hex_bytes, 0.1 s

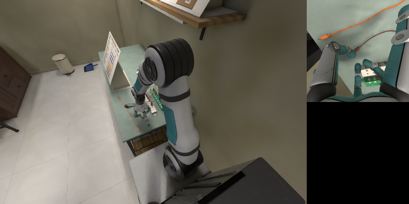R -87 728 467, 0 100 0, 69 0 72, 26, tips 0 -21 133, 113 -37 129, 12 17 133, -12 17 133, -113 -37 129. Base. Head -25 51. Camera 780, 0 78 63, 100 0 0

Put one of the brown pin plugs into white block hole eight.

7F181376B7FF7FE81CD5D800800800800800800800800800800800800800800800800800800800800
